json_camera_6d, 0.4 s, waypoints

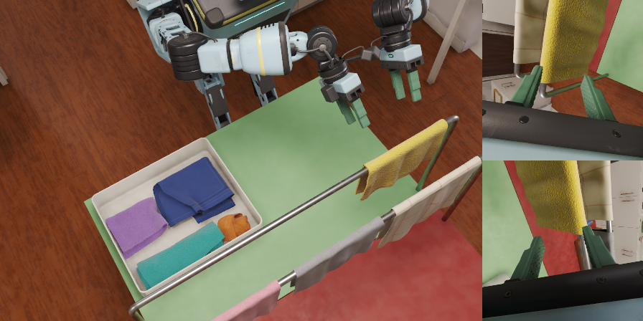R 278 -97 1316, 47 82 34, 34 20 -92, 53. L 411 -162 1349, 29 91 29, -33 -19 93, 54. Base. Camera 2372, -4 -49 -87
{"right": {"position": [0.278, -0.097, 1.316], "rotation": [0.819, -0.544, 0.182, 0.336, 0.197, -0.921], "gripper": 0.053}, "left": {"position": [0.411, -0.162, 1.349], "rotation": [-0.900, 0.361, -0.243, -0.327, -0.193, 0.925], "gripper": 0.054}, "base": [0.000, 0.000, 0.000]}

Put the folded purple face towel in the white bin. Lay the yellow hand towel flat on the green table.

{"right": {"position": [0.316, -0.056, 1.301], "rotation": [0.829, -0.532, 0.175, 0.357, 0.262, -0.897], "gripper": 0.053}, "left": {"position": [0.448, -0.120, 1.336], "rotation": [-0.894, 0.374, -0.247, -0.356, -0.260, 0.898], "gripper": 0.054}, "base": [0.000, 0.000, 0.000]}
